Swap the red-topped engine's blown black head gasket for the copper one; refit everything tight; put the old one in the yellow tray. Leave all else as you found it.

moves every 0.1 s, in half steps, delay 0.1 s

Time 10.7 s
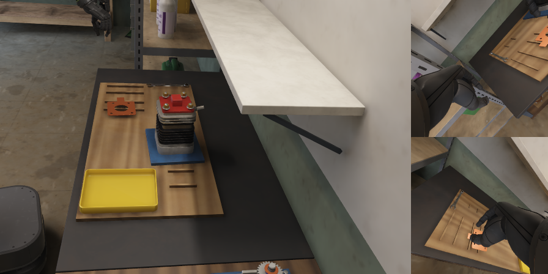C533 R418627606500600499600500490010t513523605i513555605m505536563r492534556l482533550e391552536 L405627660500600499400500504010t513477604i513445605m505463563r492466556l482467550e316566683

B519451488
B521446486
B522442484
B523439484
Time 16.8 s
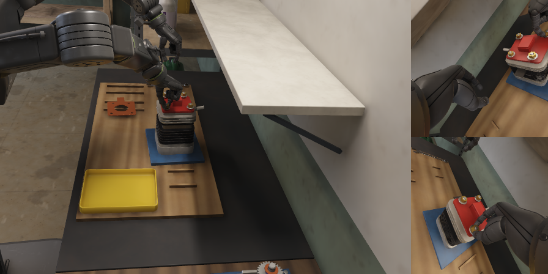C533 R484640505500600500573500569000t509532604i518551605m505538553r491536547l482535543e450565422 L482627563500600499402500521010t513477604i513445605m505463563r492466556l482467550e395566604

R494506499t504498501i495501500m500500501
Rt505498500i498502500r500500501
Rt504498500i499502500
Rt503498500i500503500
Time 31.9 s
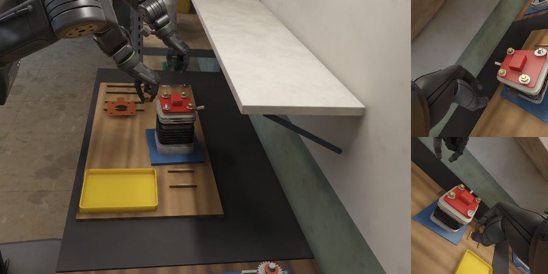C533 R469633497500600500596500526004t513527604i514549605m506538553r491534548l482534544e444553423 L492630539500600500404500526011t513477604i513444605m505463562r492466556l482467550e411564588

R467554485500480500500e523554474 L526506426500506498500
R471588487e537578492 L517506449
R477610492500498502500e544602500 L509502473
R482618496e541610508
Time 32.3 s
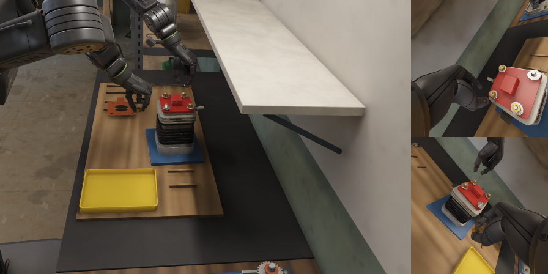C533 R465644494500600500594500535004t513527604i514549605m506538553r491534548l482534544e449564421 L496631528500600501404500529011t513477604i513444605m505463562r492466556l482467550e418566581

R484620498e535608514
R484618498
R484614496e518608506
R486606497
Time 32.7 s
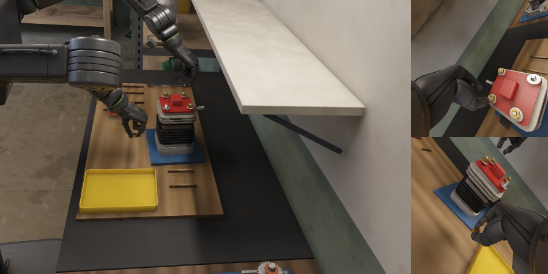C533 R462669494499600500594501535004t513527604i514549605m506538553r491534548l482534544e454584423 L496631528500600500404500529011t513477604i513444605m505463562r492466556l482467550e418565580

R490582497
R494554499
R496532500
R496522500
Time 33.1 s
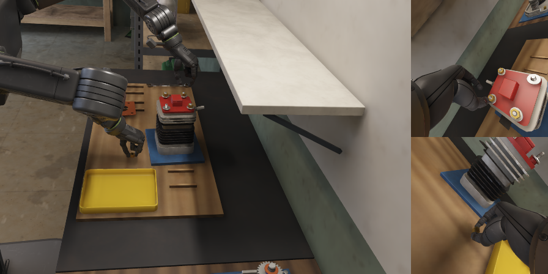C533 R461680493499600500594501535004t513527604i514549605m506538553r491534548l482534544e455595424 L496631528500600500404500529011t513477604i513444605m505463562r492466556l482467550e418565580

R498512500
Rt502508498i501492497r500501499l500501499
Rt500503499i500498499r500501500l500500499
Rt500499500i500501500r500499500l500500501
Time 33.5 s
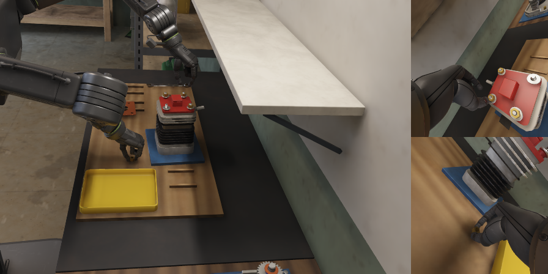C533 R461683493500600500594500535004t513527604i514549605m506538553r491535547l482535543e455596424 L496631528500600500404500529011t513477604i513444605m505463562r492466556l482467550e418565580

Ri500502500r500499500l500499501
Rt500499500i500503500
Rt500498500i500504501
Rt500494500i500509501m500500502r500500501l501500501
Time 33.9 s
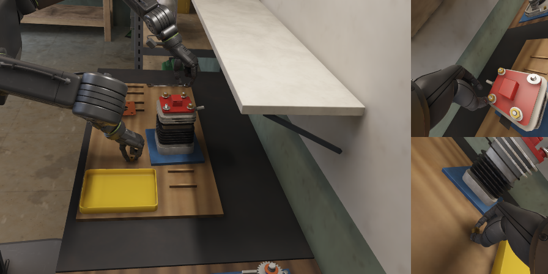C533 R461683493500600500594500535006t513525604i514550605m506538553r491534548l482534544e455596424 L496631528500600500404500529011t513477604i513444605m505463562r492466556l482467550e418565580

Rt500493500i499510500m500499505r500500503l501499503
Rt500496500i498511500m500498506r500499503
Rt499500500i498508500m500499506r500500505
R498500500t500501500i498506500m499500505l500500501
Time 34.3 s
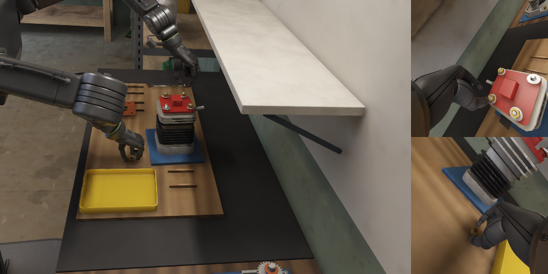C533 R461683493500600500594500535016t513519604i513559605m506536558r492533551l482533546e455596424 L496631528500600500404500529011t513477604i513444605m505463562r492466556l482467550e418565580

Rt500504500i500499500r500501504l500500503
Rt501508499i501492499m500501500r500501501l500500502
Rt501513497i502487498m500500497r500500498l500501499
Rl501500498
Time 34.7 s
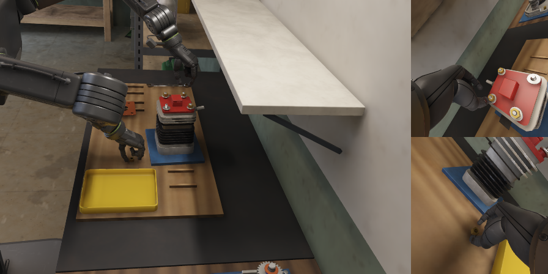C533 R461683493500600500594500535007t513526603i513554604m505537560r492534554l482533548e455596424 L496631528500600500404500529011t513477604i513444605m505463562r492466556l482467550e418565580

Rt500505499m500500497r500500498l501500498
Rt499495502i499504502m500500497r500500498l500500498
Rt499494502i499506502r500501498
Rm500500501r500501500l500500501
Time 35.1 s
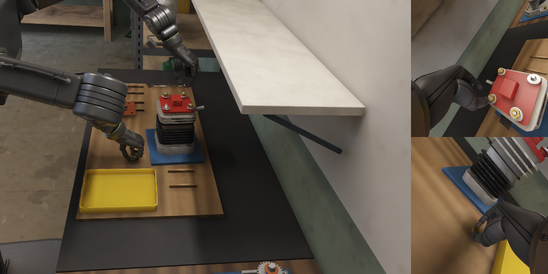C533 R461683493500600500594500535007t513525604i513554605m505536556r492534551l482534546e455596424 L496631528500600500404500529011t513477604i513444605m505463562r492466556l482467550e418565580

R500500502t500496500m500500503r500500502l500500502
Rt500497500m500500504r500499503l500500503
hold
R498500500t500498500i499503500m500500502r500500502l501499502
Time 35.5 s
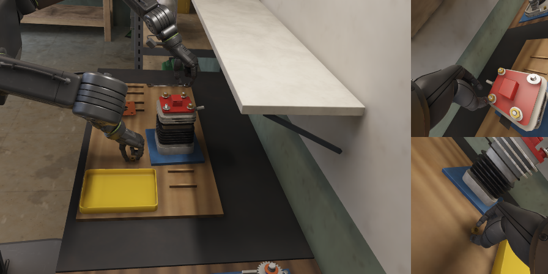C533 R461683494500600500594500535012t512521604i513556605m505536560r492534554l482533549e455596424 L496631528500600500404500529011t513477604i513444605m505463562r492466556l482467550e418565580

Ri499504500m500500502r500500502
Rl500500501
Rl500500501 L498508500
Ri500503500 L498524500
L498540502
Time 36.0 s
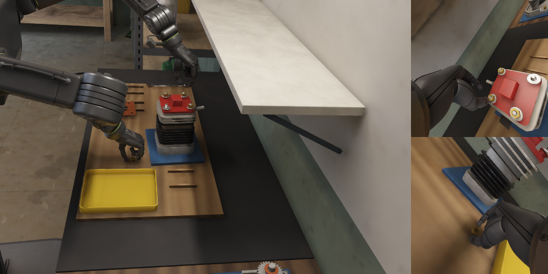C533 R461683494500600500594500535014t512520604i512558605m505536562r492534555l482533550e455596424 L496632528500600500404500529011t513477604i513444605m505463562r492466556l482467550e418566580

L498544504
L498536504t500495500i500504500
Ri499501501 L498520502
Lt500495500i501505500
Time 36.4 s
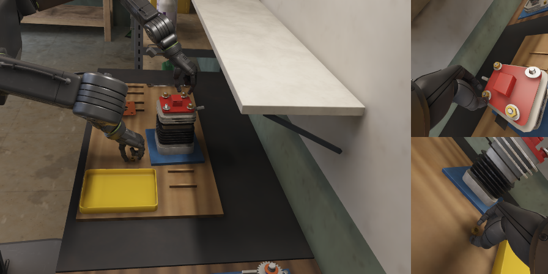C533 R461683494500600500594500535015t512520604i513560605m505536562r492534555l482533550e455596424 L496639528500600500404500529008t513475604i513446605m505463562r492466556l482467550e419570581

Lt500501500i501505500
Ri500500501 Li501505500
Lt500498499i500501499
Lt501490497i501507497m500500499r500500499l500500499
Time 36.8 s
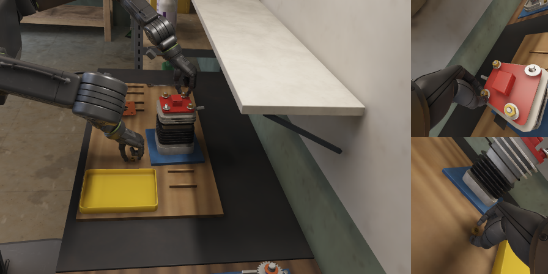C533 R461682494500600500594500535015t512520604i512559606m505536562r492534555l482533550e455596424 L496640528501600500404500529006t513475605i514450606m505463562r492466556l482467550e419570581

Lt501483494i502514494m500500497r500500497l500500498
Ri500500499 Lt502480493i503517493l501500498
Li503517493m500500497l501500498
L498498500500492500500m500500497r500500498l501500498e503492490
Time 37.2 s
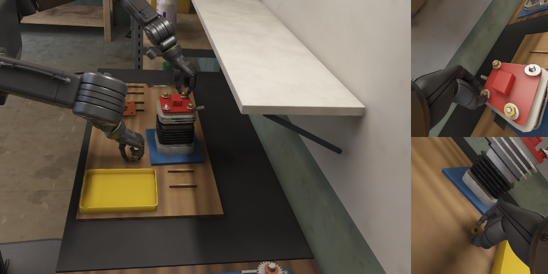C533 R461683494500600500594500535015t512520604i512559605m505536562r492534555l482533550e455596424 L496640529500600500404500529003t513472604i516451605m505463559r492466553l482467548e419570581

L498498498500480500500r500500498
L496498498500464500500m500500497r500500498l500500498
L496498498500446500500
Ri500499500 L498498498500434500500t504481493m501500498r500500498l500500498
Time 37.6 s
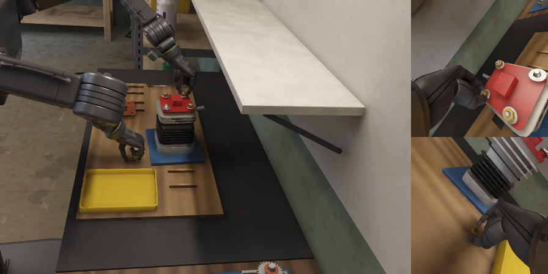C533 R461683494500600500594500535015t512520604i512559605m505536562r492534555l482533550e455596424 L496640529500600500400500509002t511472604i517452605m505463556r492466551l482467546e420567577

L498498498500428500500m501500498r500500498e519486450
L498498498500426500500
L498498498500426500500t508482493m500500498r500499498l500499499
Ri500498500 L498498498500428500500
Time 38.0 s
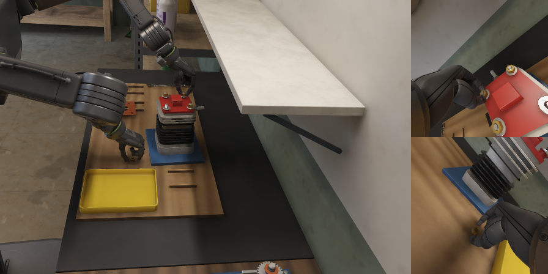C533 R461683494500600500594500535015t512520604i512559605m505536562r492534555l482533550e455596424 L496640528500600500407500465001t509472604i517452605m506463554r492466549l482467544e424565569

L498498498502430498500t510481493m500499499l500499499
L498498498502442498500
Ri501498500 L498498498502458500500
L500498498500474500500t511481493r500499499l500499499
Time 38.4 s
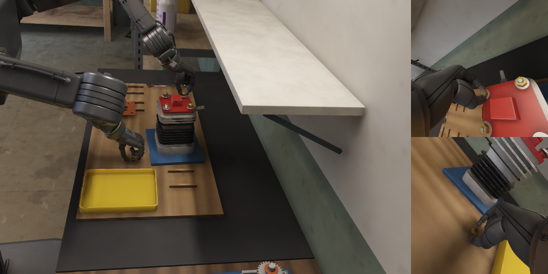C533 R461683494500600500594500535015t512520604i512559605m505536562r492534555l482533550e455596424 L496640528500600500426500433002t510472604i517452605m506462553r492466548l482466543e427567561

hold
Lt506490497i499509496
L500498498500498500500t499500500i501500500r500501501l500501501
Lt499500500i501499500
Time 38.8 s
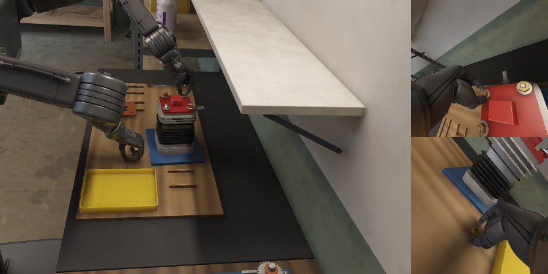C533 R461683494500600500594500535015t512520604i513558606m505536562r492534555l482533550e455596424 L496640528500600500430500429004t510473604i516451605m506462553r492465547l482465543e427567559

Lt499501500i501499500
Ri499499499 Lt501501500i500498500
Lt501502499i500497500
Lt501503499
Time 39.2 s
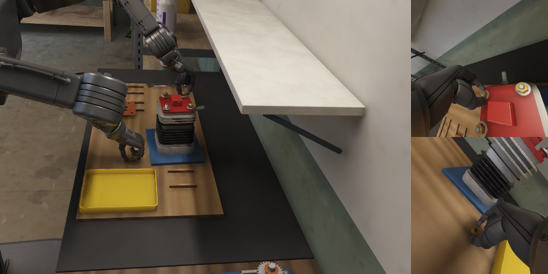C533 R461683493500600500594500535014t512520604i513557605m505536562r492534555l482533550e455596424 L496640528500600500430500429008t510476604i517449605m506462553r492466548l482466544e427567559

hold
Ri500501500 Lt501501500i499498500m500501502r500500501l500500501
Ri500501501 Lt502500501i498498500m500501505r500500503l501501503
Li497498500r500501503
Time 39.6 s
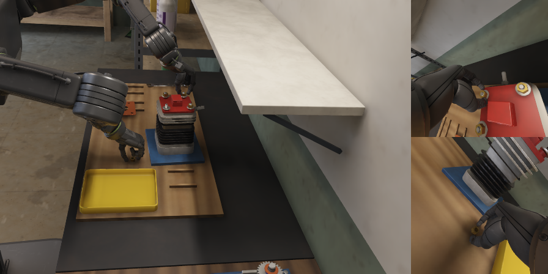C533 R461683493500600500594500535014t512520604i513557605m505536562r492534555l482533550e455596424 L496640528500600500430500429010t511477604i516446605m506463556r492466550l482467546e427567559

Ri500501501 Li497498501m499500505r500500505l500500501
Ri500502500 Lt501500500i497499500m499500505l500501502
Ri500502500 Lt501500500i498499500
R498488500 L498500502500508500500m500500502r500500502l501501502
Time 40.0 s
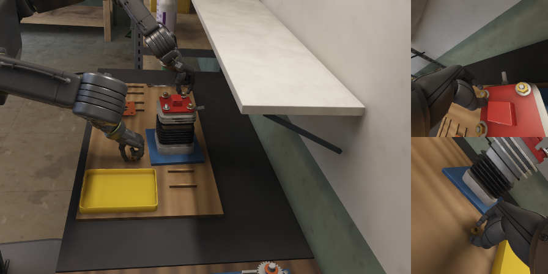C533 R461683493500600500594500535014t512520604i513558605m505536562r492534555l482533550e455596424 L496640528500600500430500429010t512477604i513445605m505463561r492466554l482468548e427567559

R498468500 L498500502500518500500m500500501
R501440494 L496498502500536500500l500500501
R502414484e491434469 L494498501500556500500l500500501e486512557
R505396474e484416456 L496498502500574500500
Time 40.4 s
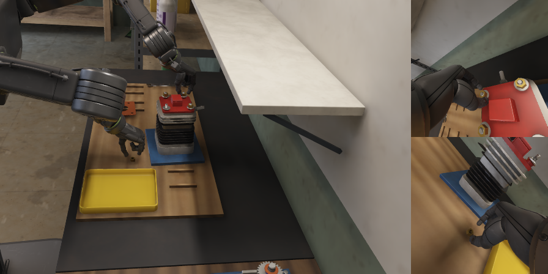C533 R461673492500600500594500535015t512520604i513559605m505536562r492534555l482533550e454590421 L496640528500600501417500444011t512477604i513444605m505463562r492466555l482468549e426567565

R509386471e475414447 L496500502498588500500
R523384468500502500500i500499500e467416444 L496498504498596500500l500499501
R540388466500506500500t500505499i500495499r500500499l500500499 L496498502498598500500
R560398462500510500500t500502500i500498500r499500500l500500499 L496498502498590498500
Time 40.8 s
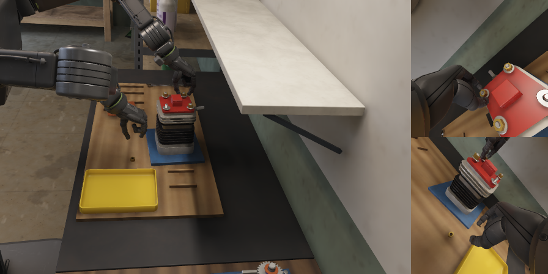C533 R465653486500600501594500534013t513521604i513558605m505536562r492534555l482533550e449575411 L496640528499600501400499498011t512477604i513444605m505463562r492466555l482467550e421569577

R578412462500514500500i500498500r499500500 L498500502498578498500
R590424461500518500500t501505499i501495499m500500499r500500499 L498498502498560498500
R596430464498518500500t500499500i500499500m500500501r501500500l500500501e480468484 L500498502498542500500
R598434464498518500500t500504499i500496499m500501500l501500500e486472495 L503498510500524500500
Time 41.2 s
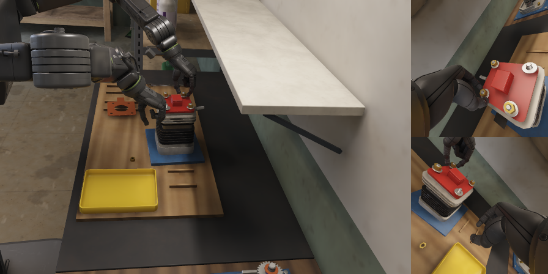C533 R481638480499600501597500524008t513525604i513554605m505536562r492534555l482533550e443568404 L496640529500600500408500539011t512477604i513444605m505463562r492466555l482467550e419574584

R596434464498518498500t500498501i499502501m500500501r500500501l500500501e490474501 L508500525
R584442468500516498500t500502500i500498500l501500500 L517500528
R563456476500512498500t501506499i501494499m500500498r500501498l500500498 L528498517
R540472486t500499500i500501500m500501500r500501500l501500500 L518498482
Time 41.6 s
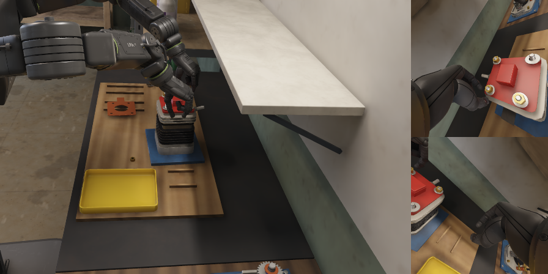C533 R497628474499600501599500515005t513526604i513552605m505536562r492534555l482533550e442564404 L499640532500600500410500543011t512477604i513444605m505463562r492466555l482467550e419577585

Rm500500501r500500501l500500501 L488500438e518486466
R504494496500502498500l500500501 L455498431e506472479
Rt500498501 L433496467e487470509
L446496517t512495501e474486534
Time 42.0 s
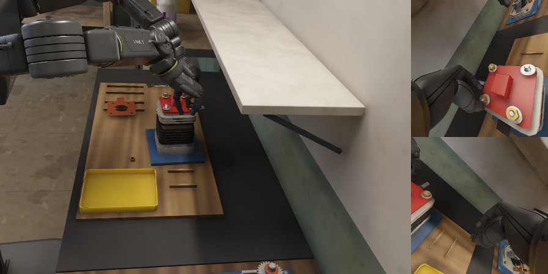C533 R500626473500600501599500513010t513523604i513555605m505536563r492534556l482533550e442564404 L493640524501600500410500543012t511479604i513444605m505463562r492466555l482467550e420573582

L489498567t504497500e474508542
L533500572t501499500e494526519
L560502540e518530486
L544502486t499500500i499507499e530516461
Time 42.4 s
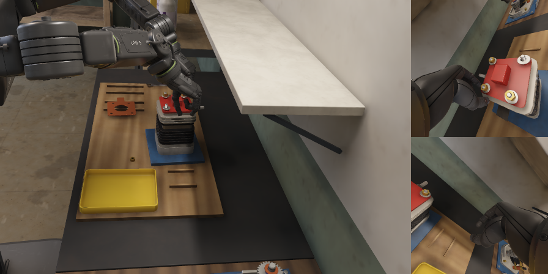C533 R500626473500600501599500513010t513523605i513555605m505536563r492534556l482533550e442564404 L499640533500600500410500543011t513477605i513443605m505463562r492466555l482467550e418575586

L503500434i500502500e529494453
R494498495500500500500 L459496426e511476473
L435494463e487470507
R494498497 L446496515t510496500
